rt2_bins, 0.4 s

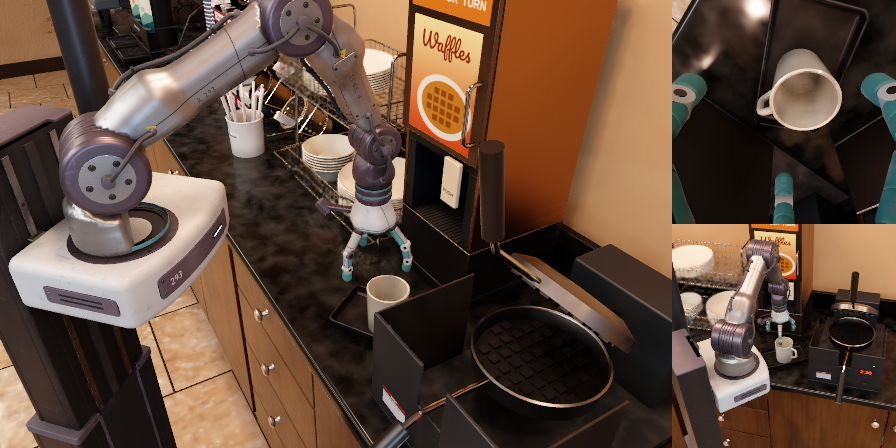R 350 247 173, 0 0 -100, 51 86 0, 106, tips 0 -60 123, 52 30 123, -52 30 123. Camera 516 -496 747, -25 80 -55, 96 29 -2

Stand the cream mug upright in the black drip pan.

0 122 123 137 128 128 128 28 128 128 128 128 128 128 128 128 128
